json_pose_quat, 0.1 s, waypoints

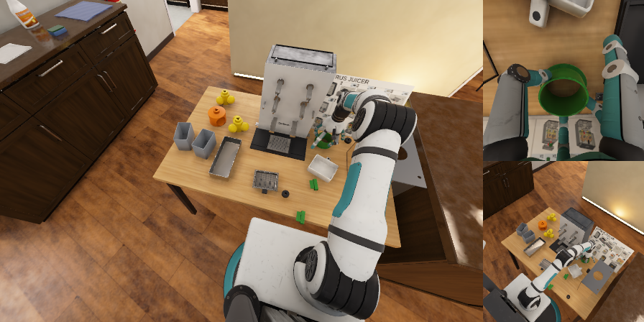R 734 -60 45, 0 0 -100, 83 55 0, 73, tips 0 -44 146, 93 -31 144, 26 36 146, -26 37 146, -90 -29 145. Base. Head 16 58. Camera 10 205 816, 51 15 -85, 28 -96 0
{"arm": {"position": [0.734, -0.060, 0.045], "rotation": [0.000, 0.474, 0.880, -0.002], "gripper": 0.073, "thumb": [0.000, -0.044, 0.146], "index": [0.093, -0.031, 0.144], "middle": [0.026, 0.036, 0.146], "ring": [-0.026, 0.037, 0.146], "little": [-0.090, -0.029, 0.145]}, "base": [0.000, 0.000, 0.000], "head": [0.280, 1.013]}

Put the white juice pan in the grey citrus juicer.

{"arm": {"rotation": [0.003, 0.476, 0.880, 0.000], "gripper": 0.059, "thumb": [0.000, -0.025, 0.140], "index": [0.094, -0.031, 0.143], "middle": [0.015, 0.021, 0.141], "ring": [-0.015, 0.022, 0.141], "little": [-0.089, -0.029, 0.145]}, "base": [0.001, 0.001, 0.000]}
